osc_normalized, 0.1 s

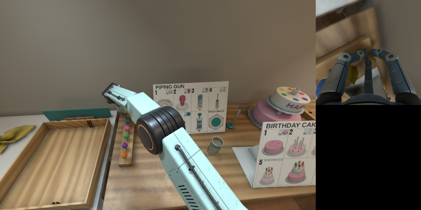R 653 322 862, 41 -15 -90, 55 -74 38, 8, tips 0 -11 147, 11 6 146, -11 6 146. Base. Head -6 42. Camera 60 202 1445, 73 -7 -67, -10 -100 0

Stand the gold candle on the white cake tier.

[0.000, 0.000, 0.075, 0.000, 0.000, 0.000, 1.00, 0.000, 0.000, 0.000, 0.000, 0.000, 0.000, 0.000, 0.000, 0.000, 0.000, 0.000, 0.000, 0.000, 0.000]
